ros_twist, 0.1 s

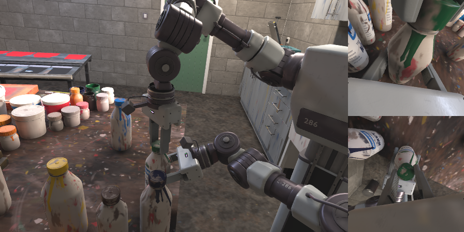R 491 -281 160, 0 1 -100, -4 -100 -1, 37. L 506 -292 71, 75 -53 -40, -57 -82 0, 67. Camera 792 103 497, -60 -67 -44, -77 64 7

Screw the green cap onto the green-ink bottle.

right_twist: {linear: {x: 0.001, y: 0.000, z: 0.000}, angular: {x: -0.04, y: 0.07, z: 0.19}}
right_gripper: {position: 0.053}
left_twist: {linear: {x: -0.003, y: 0.003, z: -0.002}, angular: {x: -0.01, y: -0.04, z: -0.03}}
left_gripper: {position: 0.090}
